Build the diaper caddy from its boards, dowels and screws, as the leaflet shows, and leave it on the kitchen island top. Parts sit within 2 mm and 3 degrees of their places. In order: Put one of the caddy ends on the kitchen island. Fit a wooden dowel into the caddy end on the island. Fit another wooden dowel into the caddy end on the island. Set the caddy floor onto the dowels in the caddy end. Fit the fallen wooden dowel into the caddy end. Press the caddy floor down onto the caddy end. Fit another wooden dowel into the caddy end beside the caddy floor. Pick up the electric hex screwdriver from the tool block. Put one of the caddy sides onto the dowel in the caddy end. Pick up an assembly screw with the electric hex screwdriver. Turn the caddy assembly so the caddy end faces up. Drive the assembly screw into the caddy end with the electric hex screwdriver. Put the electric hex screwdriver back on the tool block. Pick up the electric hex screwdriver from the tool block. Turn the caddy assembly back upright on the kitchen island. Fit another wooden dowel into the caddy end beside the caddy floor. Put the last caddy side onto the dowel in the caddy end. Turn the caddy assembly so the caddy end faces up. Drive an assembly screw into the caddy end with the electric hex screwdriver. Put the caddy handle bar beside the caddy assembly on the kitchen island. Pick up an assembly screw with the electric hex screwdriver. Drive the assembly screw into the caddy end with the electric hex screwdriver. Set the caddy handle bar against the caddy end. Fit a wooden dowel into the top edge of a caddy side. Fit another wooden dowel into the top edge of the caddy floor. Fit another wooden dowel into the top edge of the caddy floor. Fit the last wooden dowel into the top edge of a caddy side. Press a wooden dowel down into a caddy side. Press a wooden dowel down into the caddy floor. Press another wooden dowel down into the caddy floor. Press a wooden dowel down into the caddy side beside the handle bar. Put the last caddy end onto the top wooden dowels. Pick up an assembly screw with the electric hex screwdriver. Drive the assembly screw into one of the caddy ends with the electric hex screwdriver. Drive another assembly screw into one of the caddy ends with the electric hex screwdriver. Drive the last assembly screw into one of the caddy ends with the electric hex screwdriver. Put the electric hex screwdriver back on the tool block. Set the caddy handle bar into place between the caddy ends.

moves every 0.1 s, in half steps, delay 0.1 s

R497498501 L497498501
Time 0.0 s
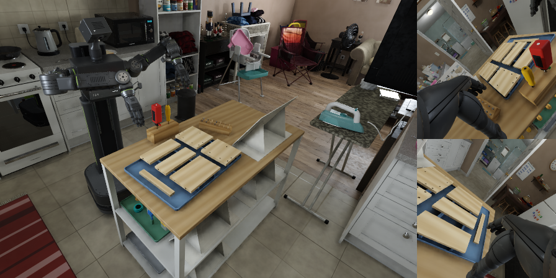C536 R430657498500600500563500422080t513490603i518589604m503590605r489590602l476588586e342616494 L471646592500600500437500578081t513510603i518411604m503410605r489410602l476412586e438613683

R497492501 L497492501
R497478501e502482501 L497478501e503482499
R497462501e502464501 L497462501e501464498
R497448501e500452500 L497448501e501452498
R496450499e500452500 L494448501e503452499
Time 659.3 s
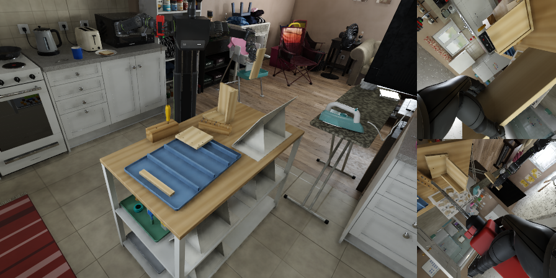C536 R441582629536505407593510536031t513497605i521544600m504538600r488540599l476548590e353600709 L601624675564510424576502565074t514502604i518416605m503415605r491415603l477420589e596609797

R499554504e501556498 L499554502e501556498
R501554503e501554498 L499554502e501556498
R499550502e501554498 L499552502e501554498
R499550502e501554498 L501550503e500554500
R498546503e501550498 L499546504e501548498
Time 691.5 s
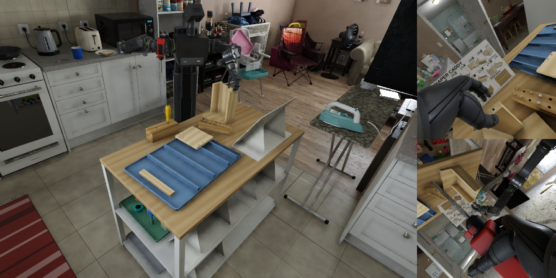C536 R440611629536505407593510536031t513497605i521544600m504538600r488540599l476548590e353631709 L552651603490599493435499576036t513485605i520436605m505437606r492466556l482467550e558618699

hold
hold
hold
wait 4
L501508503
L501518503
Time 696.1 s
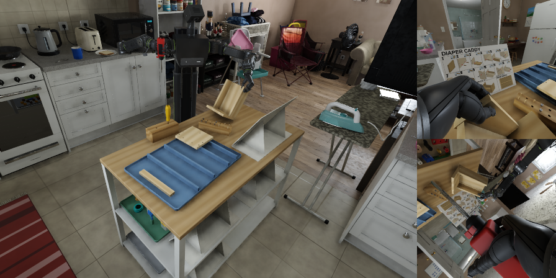C536 R440611629536504407593510536031t513497605i521544600m504538600r488540599l476548590e353631708 L577662625449574455434500575008t513472604i519451605m505451605r492465548l482465543e596637737

R502498501 L560540551473500532500
L555546550473500532500
L554550549473500532500
L550554547473498532500
L547556545474496531500
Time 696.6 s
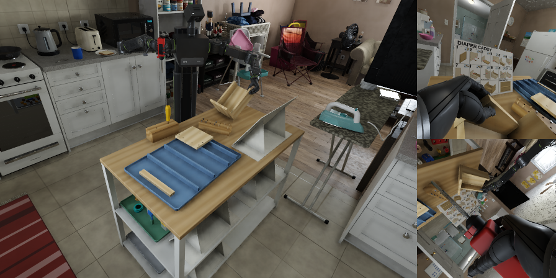C536 R441611629536505407593510536031t513497605i521544600m504538600r488540599l476548590e353631708 L589670636434549444435500576008t512471604i519451605m505451605r491465547l482464543e600643753

L543556544474496531500
L541560546472496529500
L537564545471494531500
L534568546471494531500
L534570543470494533500e424626508
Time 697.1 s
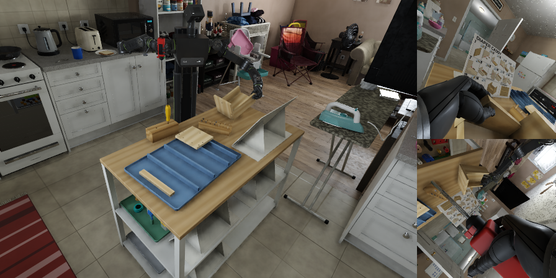C536 R441611629536505407593510536031t513497605i521544600m504538600r488540599l476548590e353631709 L597682644428522435433499574008t512471604i519451605m505451605r491465547l482464543e593665761

L530572540470494530500e412620490
L525570534473494528500e413602474
L518564527476496525500e429572465
L514550519481498521500e447546461
L508540513484500516500
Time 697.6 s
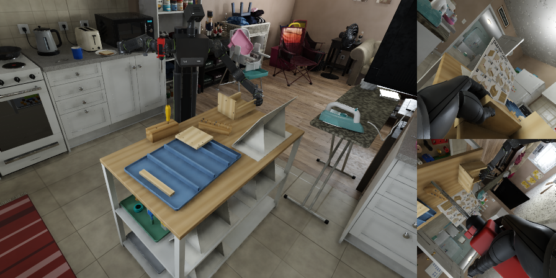C536 R441611629536505407593510536031t513497605i521544600m504538600r488540599l476548590e353631709 L603695650428495431431500573008t512471604i519451605m505451605r491465547l482464543e577684758

L504526508489500512500
L501516506493500507500
L501508503
hold
L499500502
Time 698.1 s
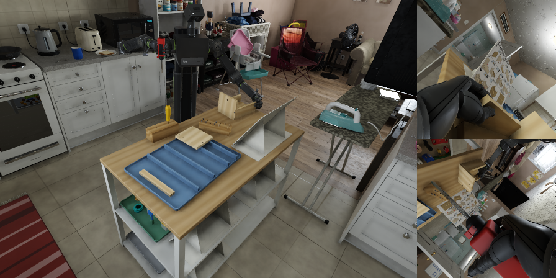C536 R441611629536505407593510536031t513497605i521544600m504538600r488540599l476548590e353631709 L604699651428488432431500573008t512471604i519451605m505451605r491465547l482464543e574686753

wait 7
L499498502
hold
hold
hold
Lt504469485i498516493m499516492
Lt501492498i500504499m500504499
Lt500501500i499499500m499500500
Lt499501500i499498500m498499500
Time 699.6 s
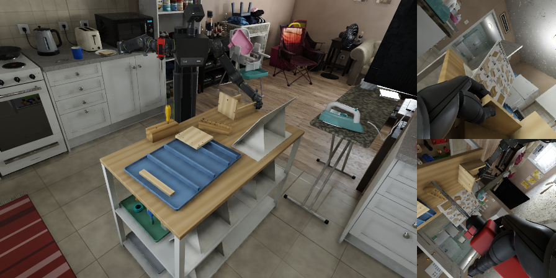C536 R441611629536505407593510536031t513497605i521544600m504538600r488540599l476548590e353631709 L604699651428488432431500573010t513473605i521450605m507450606r491465547l482464543e574686753

Lt499501499i499498499m499498499
L499498502t500501499i500498499m500498499
Lt500506499i499493500m499493499r500500501l500500501
Lt500512500i500488501m500488500r501502503l500502504
Lt500514500i500485500m500485500r500501505l500501503
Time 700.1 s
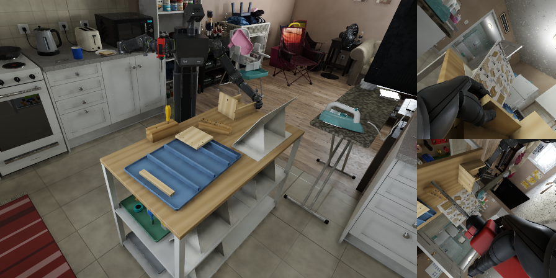C536 R440611629536505407593510536031t513497605i521544600m504538600r488540599l476548590e353631709 L603699651428488432431500573020t512477604i519444605m505445605r491465547l481464543e574686753

Li501490500m500490500l501502504
Lt500505500m500495500r500500502l500500502
Lr500500502
Lr500500502l500500501
Lr500500503l500500501
L503500507r500500503
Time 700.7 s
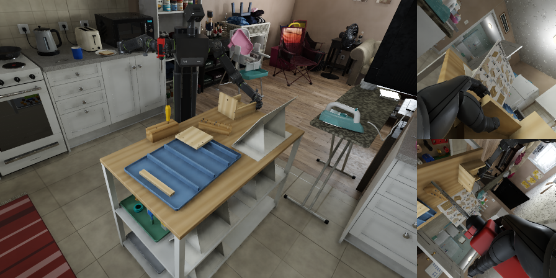C536 R441611629536505407593510536031t513497605i521544600m504538600r488540599l476548590e353631709 L604699651428488432431500573044t512489604i520432605m505433605r492466553l481466548e574686753

L513502516r500500504l500500501
L528504529e500500500
L546508546r500500501l501501502e506494502
L553508554499500502500r500500499e513488502
L550508551
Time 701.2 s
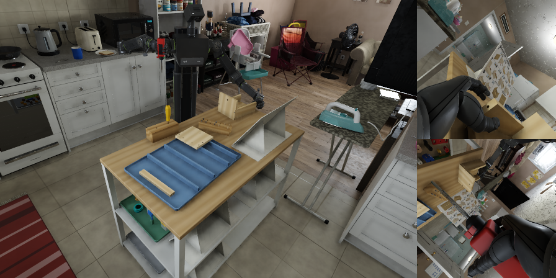C536 R440611629536505407593510536031t513497605i521544600m504538600r488540599l476548590e353631709 L610701657428488432431500573044t512489604i520432605m505433605r492466557l482467550e575685754

L537504538
L520502521
hold
L502498504
hold
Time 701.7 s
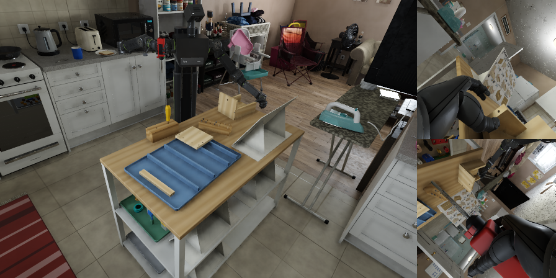C536 R441611629536505407593510536031t513497605i521544600m504538600r488540599l476548590e353631709 L615701662428487432431500573044t512489604i520432605m505433605r492466556l482467550e577684754

hold
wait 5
L488484489502506490500
L479466478504512476500t501492500i500504500m500504499r500500499l500500499
L483438476509514455500t500498500i500502500m500502500l500500499
L491416484512514440500t501490499i499505499m500505499
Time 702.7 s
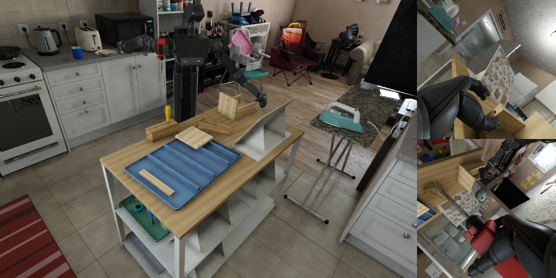C536 R441611629536505407593510536031t513497605i521544600m504538600r488540599l476548590e353631709 L612697659424498435435506576038t513485604i520435605m505435605r492466555l482467550e579682754

L495404497512512430500t500502500i500499500m500499500l500500501
L488404504511514428500i500499500l500500501
L466414503511518428500
L443426497510524429500e545440534
L420444486511530432500
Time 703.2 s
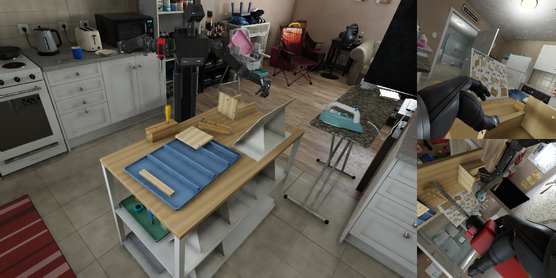C536 R441611629536504407593510536031t513497605i521544600m504538600r488540599l476548590e353631709 L608680658428543446454529584040t513486604i520434605m505434605r492466555l482467550e589671764

L402460476508536435500
L392474466507540437500
L388482459504542437500
L387486449504544437500
L389486443504542437500
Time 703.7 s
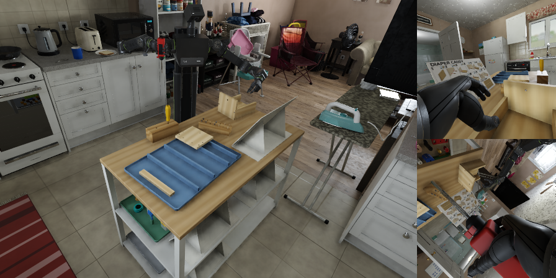C536 R441611629536505407593510536031t513497605i521544600m504538600r488540599l476548590e353631709 L586675651445577467496536593040t513487604i520434605m505434605r492466555l482467550e593664758

L392482438503540436500
L398478437501538435500
L403474440498536433500
L407474445496532432500
L413478454492532431500
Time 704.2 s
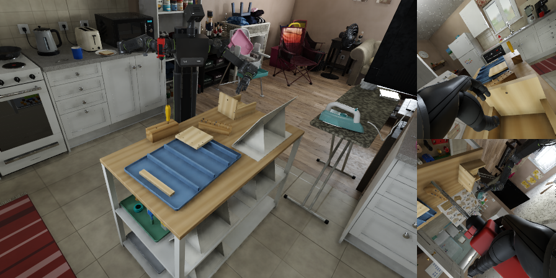C536 R441611629536505407593510536031t513497605i521544600m504538600r488540599l476548590e353631709 L565672638480596479538527589040t513487604i520434605m505434605r492466555l482467550e590659738

L419484466491530433500
L425496482488532433500
L432506499486534437500
L446512511485532444500
L459510518487526455500
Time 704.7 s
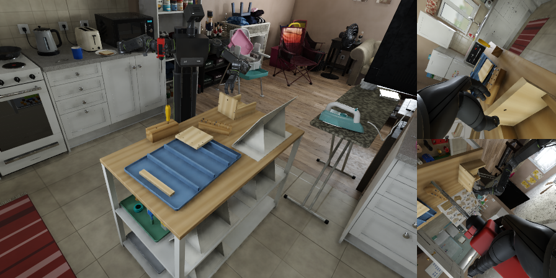C536 R440611629536505407593510536031t513497605i521544600m504538600r488540599l476548590e353631709 L551672634521593470567508574040t513487604i520434605m505434605r492466555l482467550e586656728

L474506516491520467500
L485502514493514478500
L494500508496508488500
hold
hold
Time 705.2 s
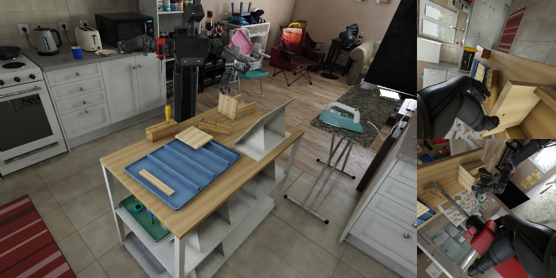C536 R440611629536505407593510536031t513497605i521544600m504538600r488540599l476548590e353631709 L548673636534587463574500567040t513487604i520434605m505434605r492466555l482467550e586656728

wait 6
L504506498
L509516494
L512530489498498499500
L517538485
L516538487
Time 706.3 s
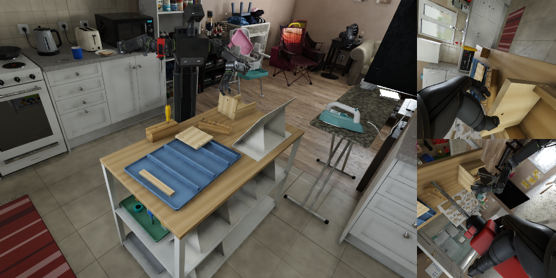C536 R440611629536505407593510536031t513497605i521544600m504538600r488540599l476548590e353631709 L549676634534587463574500567040t513487604i520434605m505434605r492466555l482467550e585657728

L515532489
L510524492
L508518496
hold
hold
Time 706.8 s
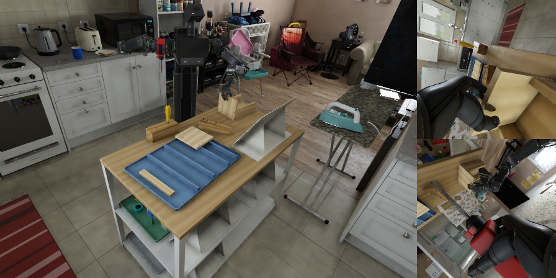C536 R440611629536505407593510536031t513497605i521544600m504538600r488540599l476548590e353631709 L551682631534586463574500568040t513487604i520434605m505434605r492466555l482467550e584659728

hold
hold
Lt500495500i500505500m500504500
hold
Lm500504500
Lt500496500i500504500m500504500
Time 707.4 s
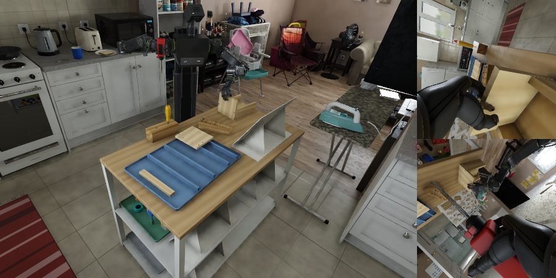C536 R440611629536505407593510536031t513497605i521544600m504538600r488540599l476548590e353631709 L552682631534586463574500568032t513483604i520439605m505438605r492466555l482467550e584659728

Lt500497500i500504500m500504500
Lt500497500i500504500m500504500
Lt500497500i500504500m500504500
Lt500497500i500504500m500504500
Lt500496500i500504500m500504500
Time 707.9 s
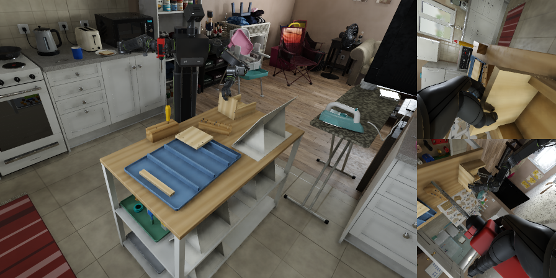C536 R440611629536505407593510536031t513497605i521544600m504538600r488540599l476548590e353631709 L552682631534586463574500568022t513478604i520444605m505444605r492466555l482467550e584659728

Lt500496500i500504500m500504500
Lt500496500i500504500m500504500
Lt500496500i500504500m500504500
Lt499496500m500504500
Lt499498500i500499500m500499500
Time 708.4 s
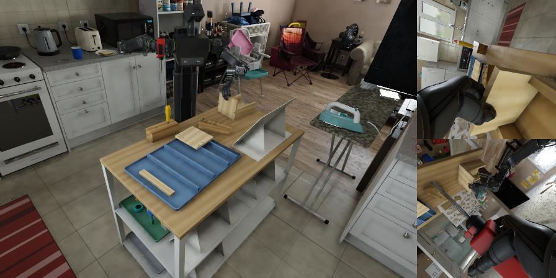C536 R440611629536505407593510536031t513497605i521544600m504538600r488540599l476548590e353631709 L551682631534586463574500568013t513474605i520448606m505448605r492466555l482467550e584659728

Lt501484494i498509497m500507497r500500499l500500499
Lt504468483i497517492m499515491r500500498l501500498
Lt507458472i496524488m499522487
Lt507460473r500500498l501500498
L505490506497500505500t507460473i496524488r500500498l501500498
L511476512492500509500r500500498
L523456523484500516500r500500498l500500498e529488539
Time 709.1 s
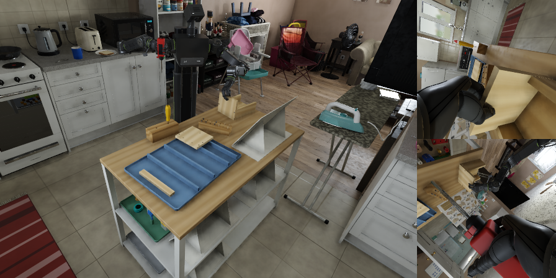C536 R440611629536505407593510536031t513497605i521544600m504538600r488540599l476548590e353631709 L552682632533587462574501567008t513470604i520450605m505449604r492466552l483467547e585659730

L534436536478500521500
L544428545473500528500r500500498l500500498
L548424550472500529500
L554428552471500531500r500500498l500499498
L556432553471500531500
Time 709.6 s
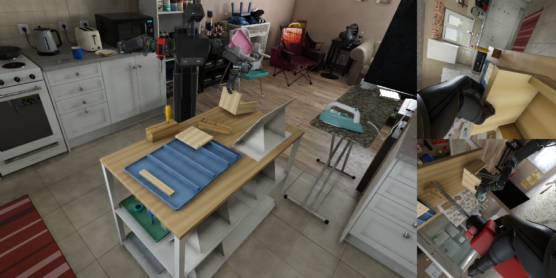C536 R440611629536504407593510536031t513497605i521544600m504538600r488540599l476548590e353631709 L559670638518584448572525565008t513471604i520450605m505450604r492467550l482467545e594656745

L559438555471500531500
L561444559471500531500r500499499l500499499
L561446559472500529500
L561446557473500528500
L535450534480500522500
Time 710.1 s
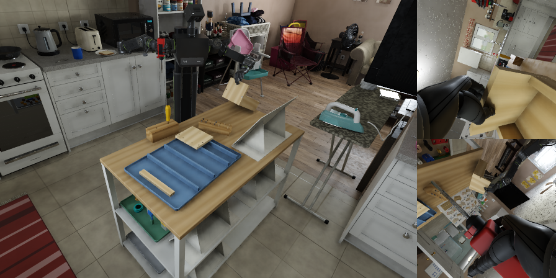C536 R441611629536505407593510536031t513497605i521544600m504538600r488540599l476548590e353631709 L571657649500573432563553557008t513471604i520450605m505450604r492466548l482465543e599652765

L492454494486500517500r499499499
L450464460490500510500
L426472439493500507500
L417478433494500505500t505459472m499518489r500499499
L416482435494502505500
